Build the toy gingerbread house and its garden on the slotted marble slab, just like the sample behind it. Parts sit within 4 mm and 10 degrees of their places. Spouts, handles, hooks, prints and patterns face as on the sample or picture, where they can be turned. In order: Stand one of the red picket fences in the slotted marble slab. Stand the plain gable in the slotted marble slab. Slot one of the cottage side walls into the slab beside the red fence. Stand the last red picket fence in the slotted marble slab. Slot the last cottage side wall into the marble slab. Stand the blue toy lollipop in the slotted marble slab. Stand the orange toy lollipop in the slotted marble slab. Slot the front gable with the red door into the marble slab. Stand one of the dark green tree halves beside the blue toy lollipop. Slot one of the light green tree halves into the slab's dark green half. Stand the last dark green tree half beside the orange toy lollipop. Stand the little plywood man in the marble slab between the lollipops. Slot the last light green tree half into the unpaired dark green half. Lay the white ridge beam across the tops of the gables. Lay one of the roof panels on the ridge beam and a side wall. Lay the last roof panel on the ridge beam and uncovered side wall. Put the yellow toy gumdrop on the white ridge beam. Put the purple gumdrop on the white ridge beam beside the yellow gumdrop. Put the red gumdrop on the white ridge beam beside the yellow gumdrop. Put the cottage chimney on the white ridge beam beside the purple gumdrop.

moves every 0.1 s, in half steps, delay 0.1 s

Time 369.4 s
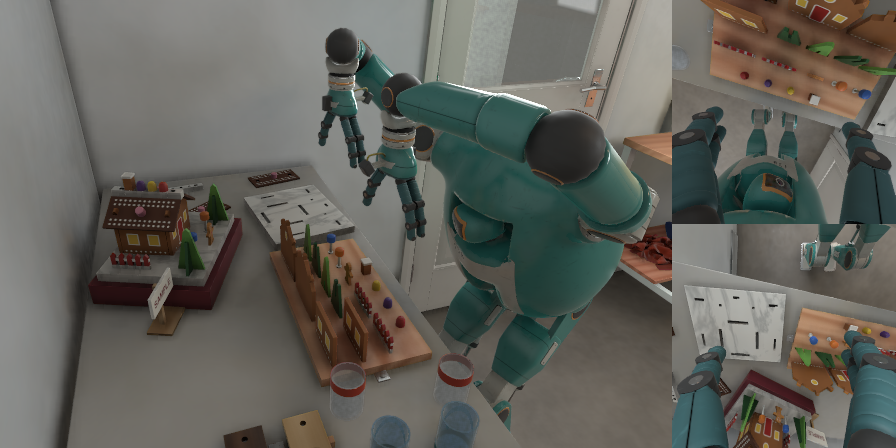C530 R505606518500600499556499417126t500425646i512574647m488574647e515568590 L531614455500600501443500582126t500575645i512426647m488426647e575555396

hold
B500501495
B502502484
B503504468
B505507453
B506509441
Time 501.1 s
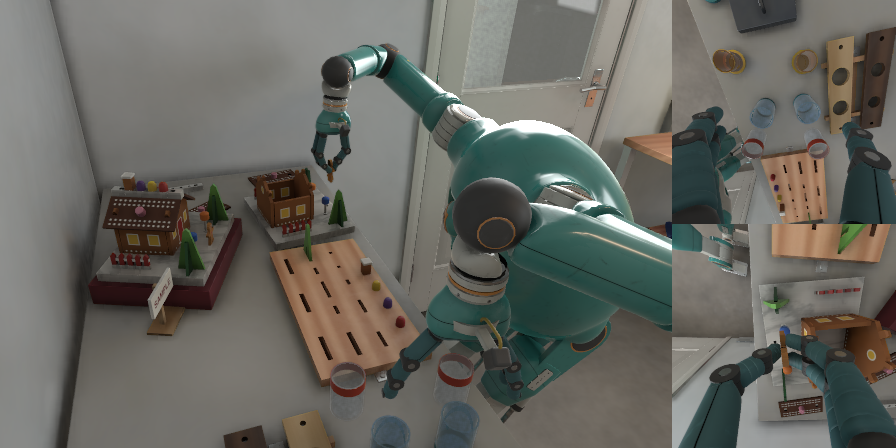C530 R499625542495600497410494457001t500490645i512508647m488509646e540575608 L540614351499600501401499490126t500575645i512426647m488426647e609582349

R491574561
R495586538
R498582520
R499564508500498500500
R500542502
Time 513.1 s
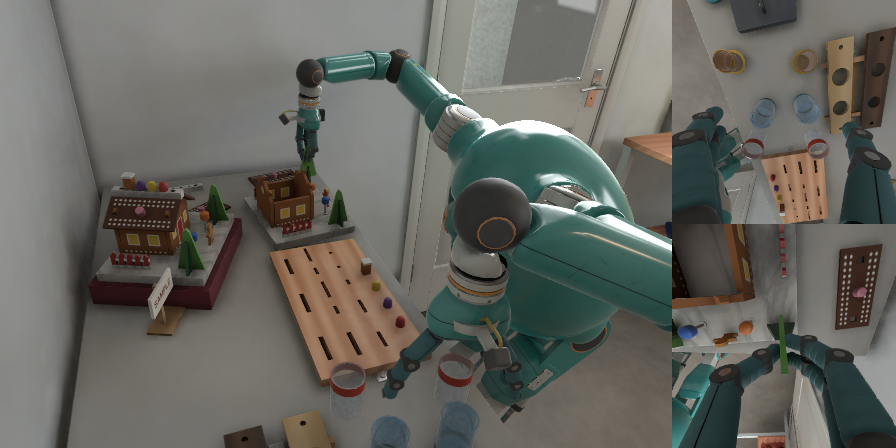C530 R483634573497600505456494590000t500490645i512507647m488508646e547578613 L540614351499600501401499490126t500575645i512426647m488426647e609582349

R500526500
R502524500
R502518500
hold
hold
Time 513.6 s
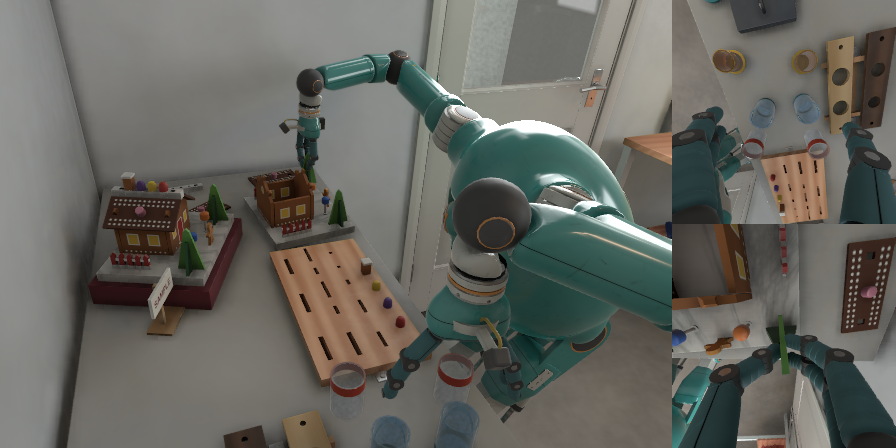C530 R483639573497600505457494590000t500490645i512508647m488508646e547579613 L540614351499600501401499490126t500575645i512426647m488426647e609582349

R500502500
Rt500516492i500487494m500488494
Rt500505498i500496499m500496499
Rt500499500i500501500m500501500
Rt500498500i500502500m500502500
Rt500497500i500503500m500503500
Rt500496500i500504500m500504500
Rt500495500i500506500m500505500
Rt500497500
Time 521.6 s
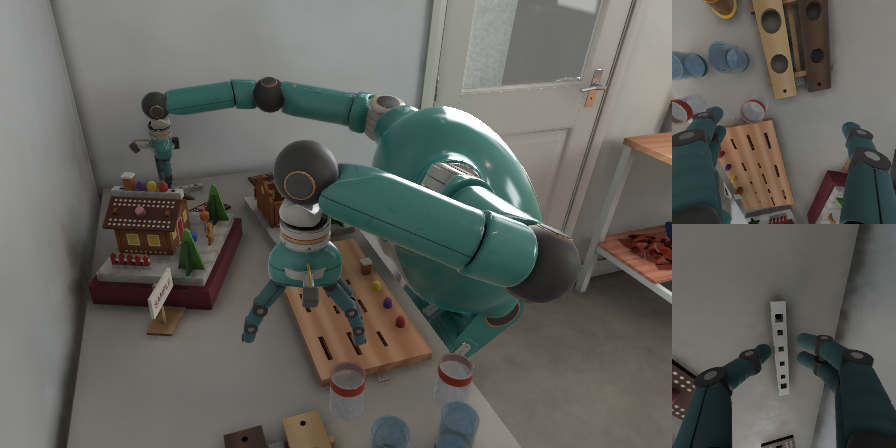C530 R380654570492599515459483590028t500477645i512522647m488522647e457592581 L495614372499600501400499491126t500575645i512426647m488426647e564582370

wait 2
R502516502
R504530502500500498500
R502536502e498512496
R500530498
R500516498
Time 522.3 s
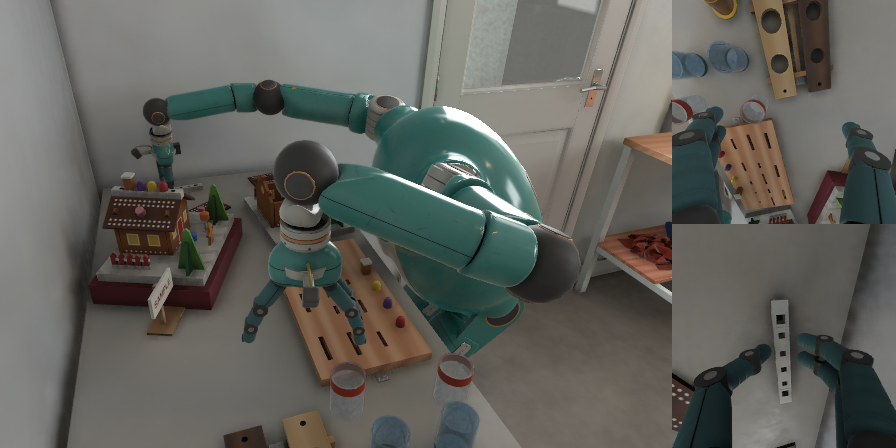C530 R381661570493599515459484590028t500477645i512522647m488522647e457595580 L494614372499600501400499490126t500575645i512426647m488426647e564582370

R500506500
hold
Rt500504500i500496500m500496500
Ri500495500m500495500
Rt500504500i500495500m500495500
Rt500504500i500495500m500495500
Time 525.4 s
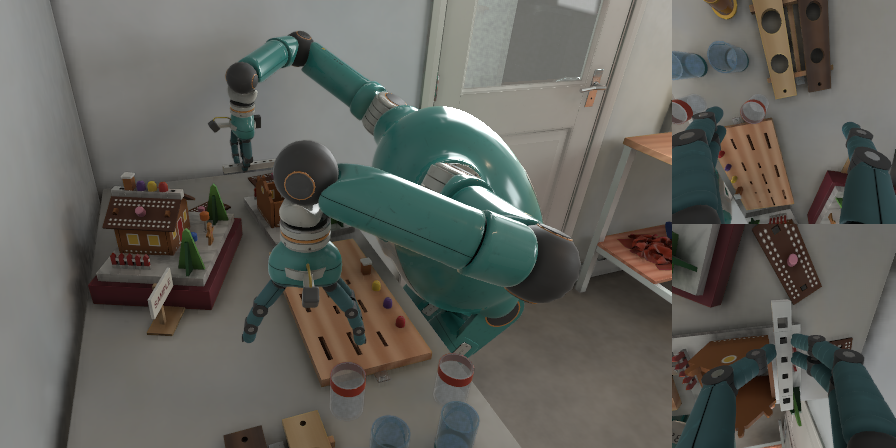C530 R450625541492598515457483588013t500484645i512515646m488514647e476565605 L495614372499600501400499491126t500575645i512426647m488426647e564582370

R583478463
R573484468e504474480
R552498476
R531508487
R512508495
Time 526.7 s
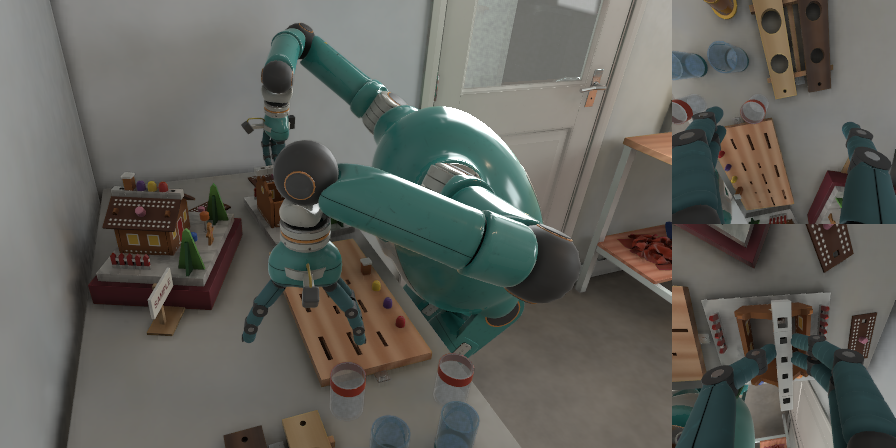C530 R465624535492599515456483588013t500484645i512515646m488514647e476561600 L495614372499600501400499491126t500575645i512426647m488426647e564582370

R500504500
R500510502498500498500
R500514502
R500514500
R500514498
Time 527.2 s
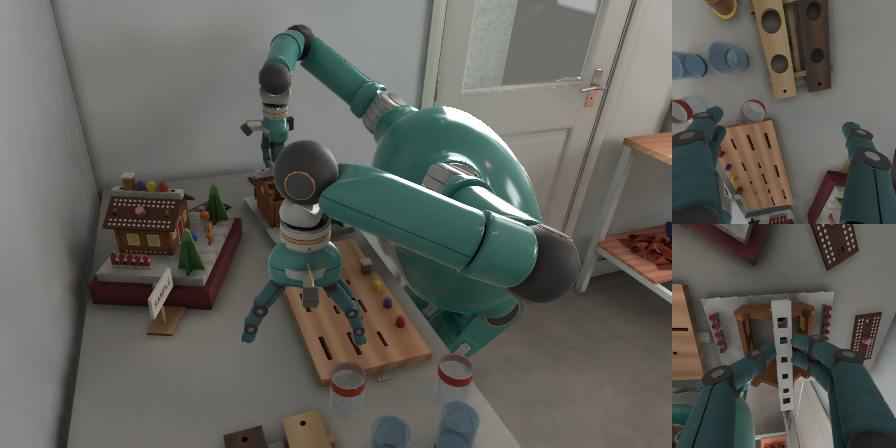C530 R465626535495599514455485588013t500484645i512515646m488514647e475562601 L495614372499600501400499490126t500575645i512426647m488426647e564582370

R500514500
R500510500
hold
hold
Rt500509497i500493498m500492497
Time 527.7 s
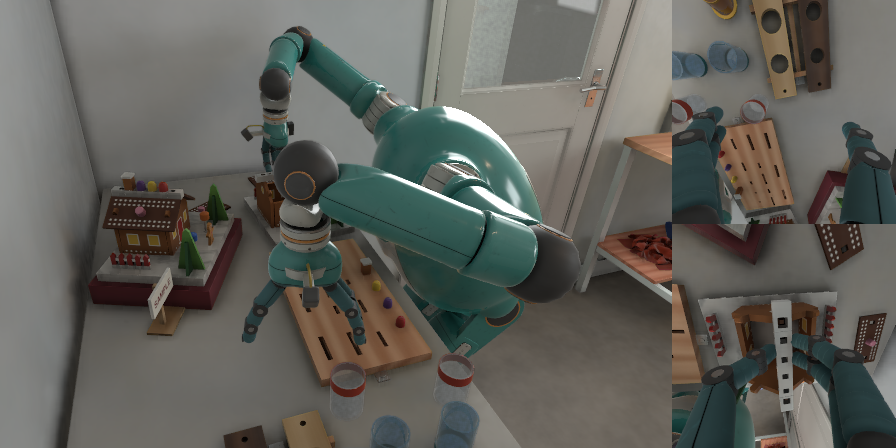C530 R465629535495599514455485588017t500482645i512517647m488517647e475563601 L495614372499600501400499490126t500575645i512426647m488426647e564582370

Rt500503499i500498499m500497499
Rt500499500i500501500m500501500
Rt500498500i500502500m500502500
Rt500497500i500503500m500503500
Rt500496500i500504500m500504500
Rt500495500i500504500m500505500
hold
Rt500498500i500502500
hold
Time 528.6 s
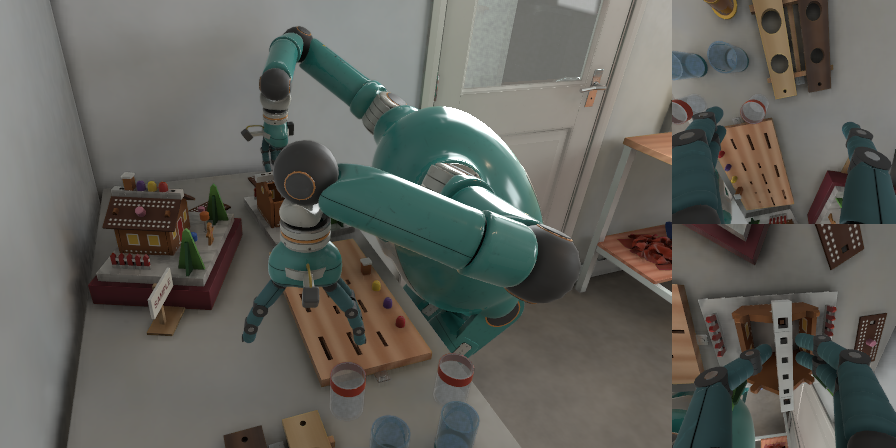C530 R465629535495599514455485588027t500477645i512521647m488522647e475563601 L495614372499600501400499491126t500575645i512426647m488426647e564582370

R500496500i500499500m500499500
R500484500t500504499i500497499m500496499
R494468503500498500500t500501500i500499500m500499500
R469456513500490500500t500504499i500497499m500497499
R442454525498480500500t500500501i500501500m500501500
R425462534498476498500
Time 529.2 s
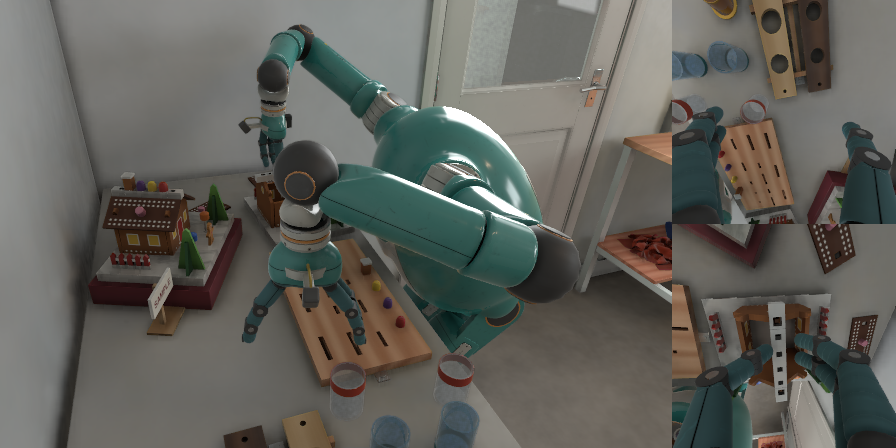C530 R460621536494599513451485586022t500480645i512519646m488519646e477562603 L495614372499600501400499491126t500575645i512426647m488426647e564582370

R421474535498476500500
R438490527500482500500t500499500e503506510
R460502519500488500500
R481506508
R496504502
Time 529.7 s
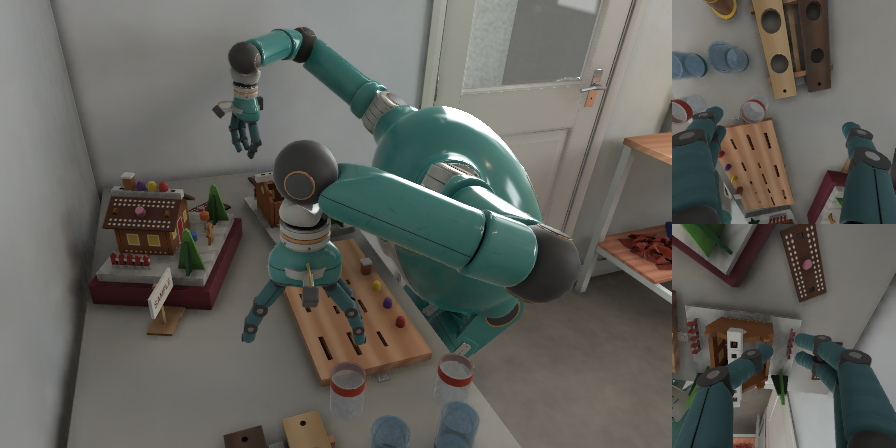C530 R444617544493599511437487577024t500479646i512520646m488520646e478565606 L495614372499600501400499491126t500575645i512426647m488426647e564582370

hold
hold
hold
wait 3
B498502500
B495507500
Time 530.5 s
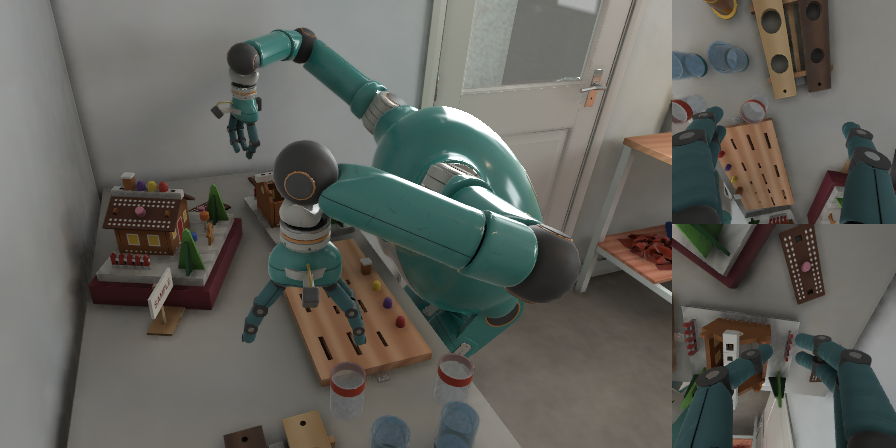C530 R444617543493599511437487577024t500479646i512520646m488520646e478564606 L495614372499600501400499490126t500575645i512426647m488426647e564582370

R502498498 B490514500
B485520500
B480526501
B477530501
B476533501
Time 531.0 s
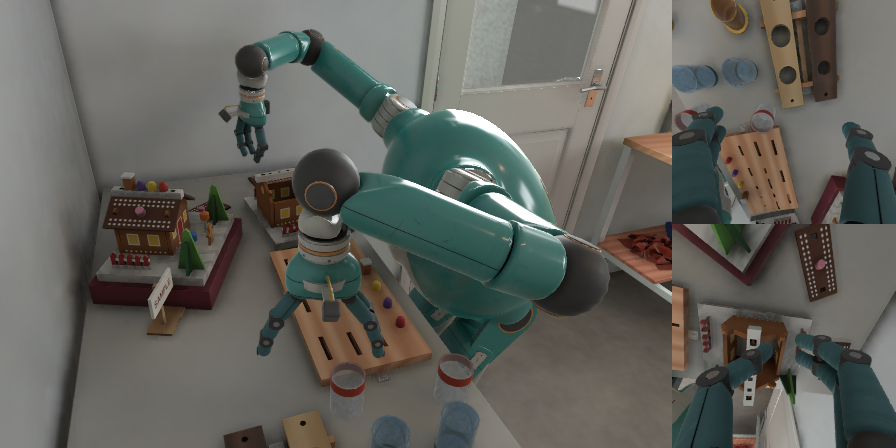C530 R455617533493599511437487577024t500479646i512520646m488520646e488564596 L505614362499600500400500490126t500575645i512426647m488426647e575582360

B475533500
B476532500
B478530501
B481526501
B485520500
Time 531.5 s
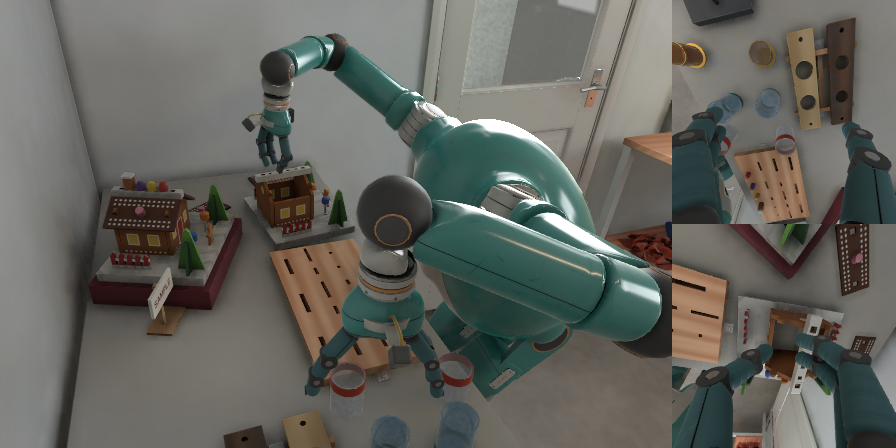C530 R469617519493599511437487576024t500479646i512520646m488520646e503564581 L520614348499600501400499490126t500575645i512426647m488426647e590582345

B490514500
B495507500
hold
R498502502
hold
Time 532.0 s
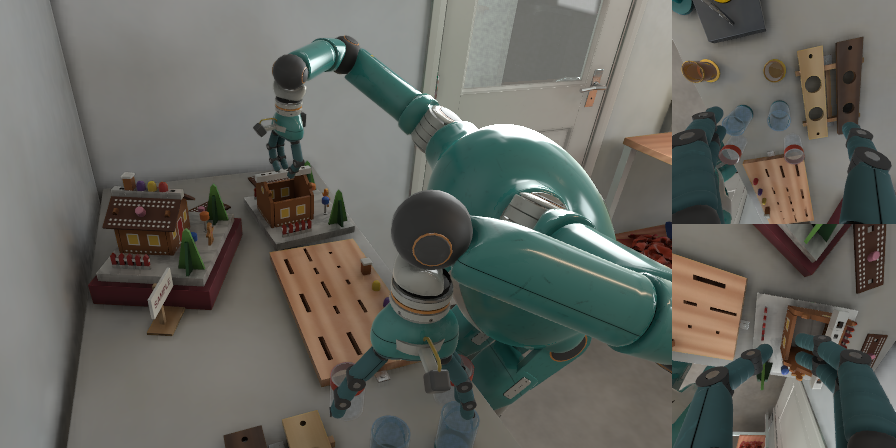C530 R473617515493599511437487576024t500479646i512520646m488520646e506564578 L524614344499600501400499490126t500575645i512426647m488426647e593582342

hold
hold
hold
hold
R488498505500496500500
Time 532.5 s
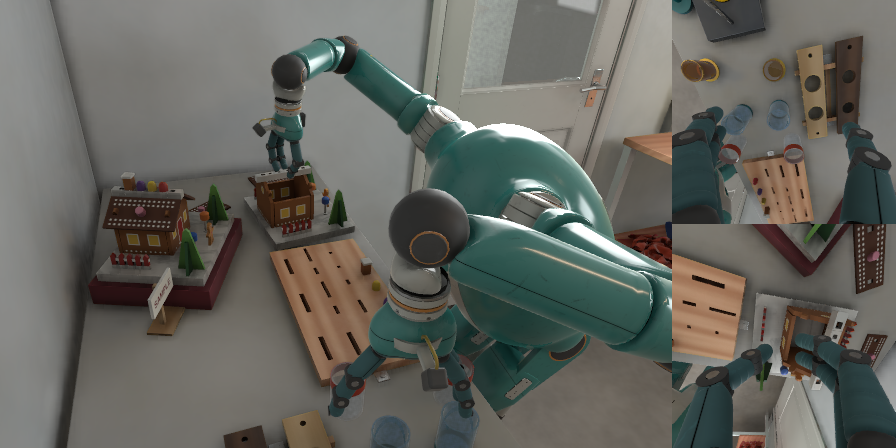C530 R473617515493599511437487576024t500479646i512520646m488520646e506564578 L524614344499600501400499490126t500575645i512426647m488426647e593582342

R473498512500492500500
R452506522498486500500
R435518531498480500500
R423526536498476500500
R415530537500474500500
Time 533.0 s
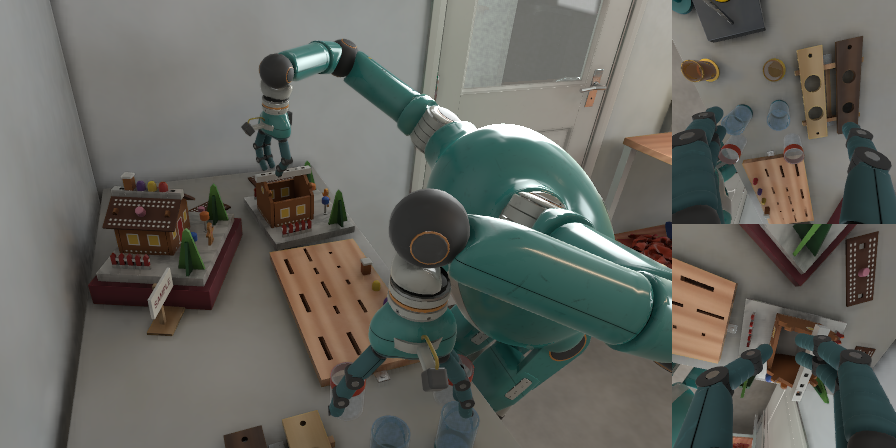C530 R459620521492599508426488566024t500479646i512520646m488520646e505569579 L524614344499600501400499490126t500575645i512426647m488426647e593582342

R412532539500474500500
R412534539498474500500e481522488
R414536539498472500500e481518484
R414536539500472500500
R414540539500474500500
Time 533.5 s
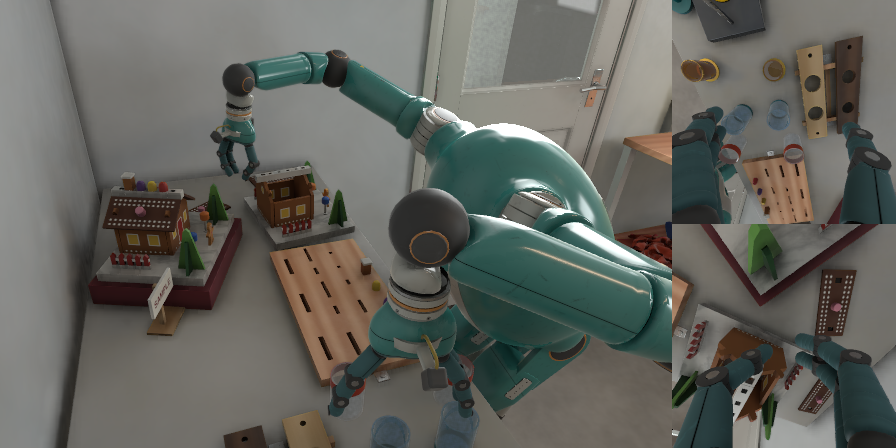C530 R438629530492600505413490548024t500479646i512520646m488520646e499575575 L524614344499600501400499490126t500575645i512426647m488426647e593582342

R417542537498474500500
R421550535498474500500
R425556532500476500500
R440562525500480502500
R456562518500486502500
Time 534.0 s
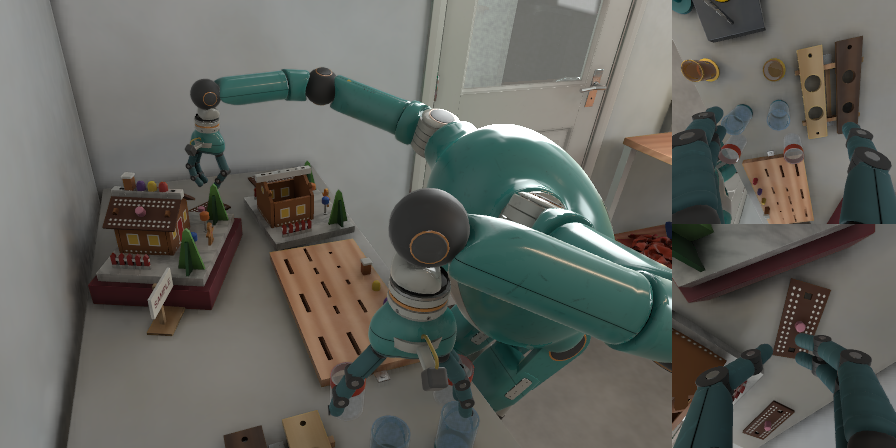C530 R415644540492600502404492526024t500479646i512520646m488520646e490586565 L524614344499600501400499490126t500575645i512426647m488426647e593582342

R475552512500492502500
R490536503500496500500
R496518500
hold
hold
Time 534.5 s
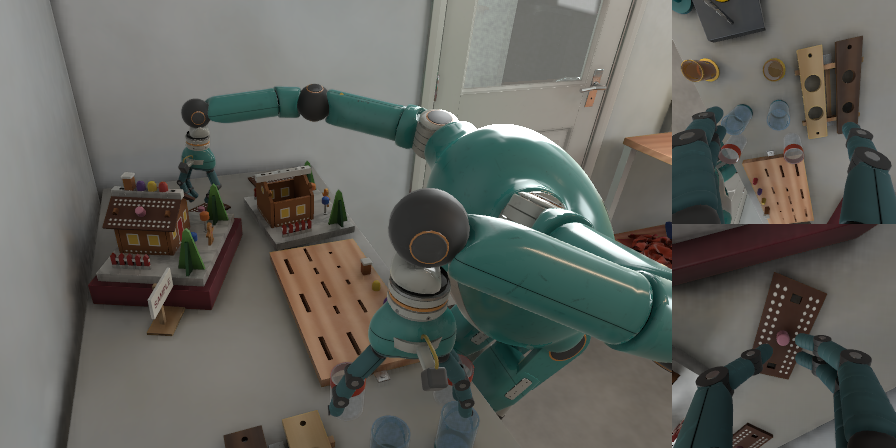C530 R412652541492600501403492522024t500479646i512520646m488520646e488592561 L524614344499600501400499490126t500575645i512426647m488426647e593582342

R502500500
hold
hold
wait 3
R498500502
hold
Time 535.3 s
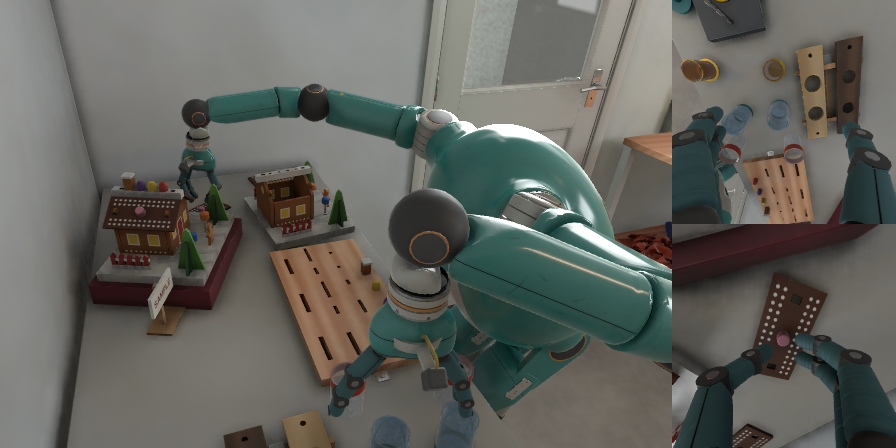C530 R412652541492600501403492522024t500479646i512520646m488520646e488592562 L524614344499600501400499490126t500575645i512426647m488426647e593582342

hold
hold
R500518500
R502534500502498502500e501504506
R502538500e501506506
R500530500
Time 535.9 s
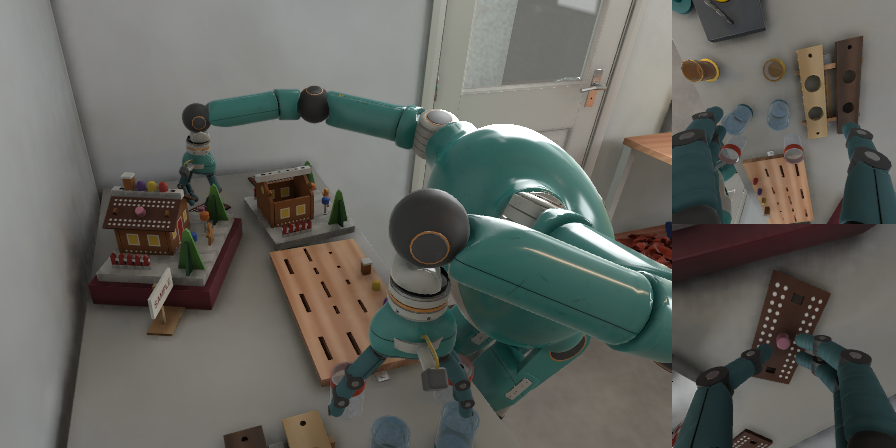C530 R412658542491600502403491522024t500479646i512520646m488520646e489593562 L524614344499600501400499490126t500575645i512426647m488426647e593582342

R500520500
hold
Rt500504500i500497500m500496500
Rt500505500i500496500
Rm500495500
